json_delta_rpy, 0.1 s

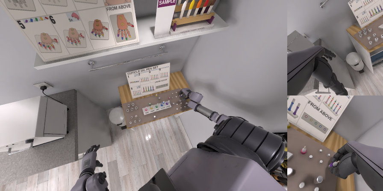R 265 -579 73, 0 -1 -100, 86 -51 0, 10, tips 15 35 123, 22 61 125, 5 59 125, -12 41 57, -28 39 52. L 300 260 229, 0 0 -100, -97 26 0, 96, tips 15 12 123, 26 -105 124, 5 -106 125, -16 -106 122, -40 -102 103. Base. Camera 206 -37 960, 31 -25 -92, -63 -78 0

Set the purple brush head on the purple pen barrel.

{"right": {"position": {"x": 1.5, "y": 7.2, "z": 4.4}, "rotation": {"roll": 0.1, "pitch": -0.1, "yaw": 7.6}, "grip": 0.00, "ring": {"ring_x": -0.1, "ring_y": 1.1, "ring_z": -0.7}}}
